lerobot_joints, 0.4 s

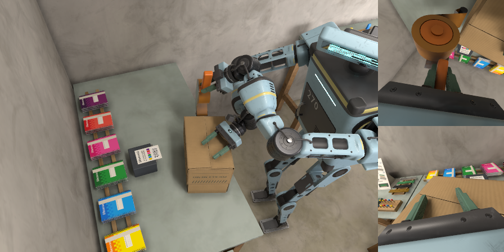R joints 76 18 -86 104 -1 -64 77, 550 54 237, 87 37 -34, 39 -92 0, 70. L joints 98 -5 -70 82 42 -85 -100, 545 -146 393, 69 -26 -68, 10 96 -27, 22. Torso joints 502. Base. Camera 770 657 1211, -13 -60 -79, -99 17 3
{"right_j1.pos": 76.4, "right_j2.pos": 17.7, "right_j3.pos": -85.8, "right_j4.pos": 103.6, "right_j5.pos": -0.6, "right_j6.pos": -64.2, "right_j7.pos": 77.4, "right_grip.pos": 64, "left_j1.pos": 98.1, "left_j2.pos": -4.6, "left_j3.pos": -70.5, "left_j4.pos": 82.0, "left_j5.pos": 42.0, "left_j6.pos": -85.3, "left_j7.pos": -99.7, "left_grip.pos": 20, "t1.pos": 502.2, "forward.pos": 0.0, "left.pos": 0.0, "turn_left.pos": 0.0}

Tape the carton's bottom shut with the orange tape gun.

{"right_j1.pos": 76.4, "right_j2.pos": 17.6, "right_j3.pos": -86.2, "right_j4.pos": 102.8, "right_j5.pos": 0.5, "right_j6.pos": -64.2, "right_j7.pos": 76.9, "right_grip.pos": 64, "left_j1.pos": 98.1, "left_j2.pos": -4.9, "left_j3.pos": -70.6, "left_j4.pos": 81.7, "left_j5.pos": 41.7, "left_j6.pos": -85.3, "left_j7.pos": -99.5, "left_grip.pos": 0, "t1.pos": 501.9, "forward.pos": 0.0, "left.pos": 0.0, "turn_left.pos": 0.0}
